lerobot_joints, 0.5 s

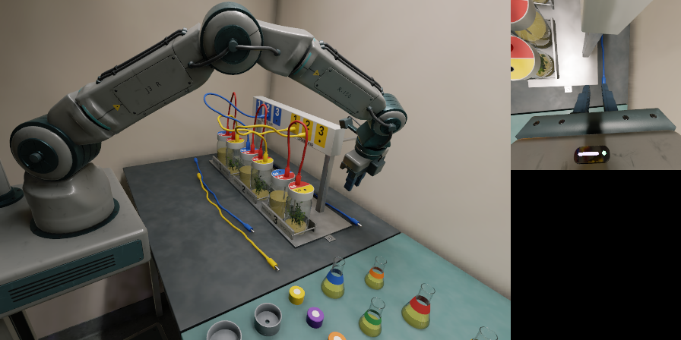R joints 36 52 13 66 12 59 56, 675 -253 153, 22 29 -93, 98 -3 22, 21. Torso joints 596. Base. Camera 58 -620 495, 55 71 -43, 81 -59 6
{"j1.pos": 36.0, "j2.pos": 52.3, "j3.pos": 13.0, "j4.pos": 66.2, "j5.pos": 12.3, "j6.pos": 59.3, "j7.pos": 55.7, "grip.pos": 19, "t1.pos": 595.6, "forward.pos": 0.0, "left.pos": 0.0, "turn_left.pos": 0.0}

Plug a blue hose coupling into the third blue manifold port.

{"j1.pos": 32.0, "j2.pos": 68.1, "j3.pos": 9.9, "j4.pos": 45.1, "j5.pos": 11.7, "j6.pos": 67.2, "j7.pos": 61.4, "grip.pos": 19, "t1.pos": 595.7, "forward.pos": 0.1, "left.pos": 0.0, "turn_left.pos": 0.0}
